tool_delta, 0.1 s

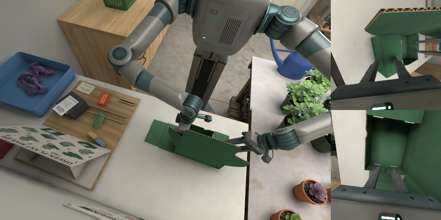R 126 785 346, -1 100 -1, -34 -1 -94, 44. L 349 785 281, -55 82 15, -77 -57 27, 54. Base. Camera 875, 5 85 53, 100 -5 0

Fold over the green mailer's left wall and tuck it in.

R499499508501500500501 L498503508522508502504 B500500500
